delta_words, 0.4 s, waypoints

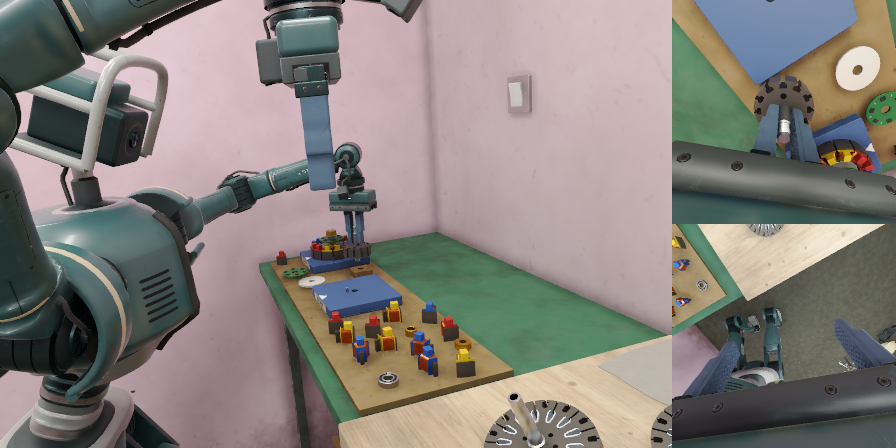R -19 55 470, 0 100 0, 3 0 -100, 110. L 18 334 1252, 0 100 1, -88 -1 47, 14. Base. Camera 465, -2 23 97, 100 10 0

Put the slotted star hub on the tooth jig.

R near 1 tipaway 0 L left 7 down 1 near 54 cw 26 close 14 B500500500
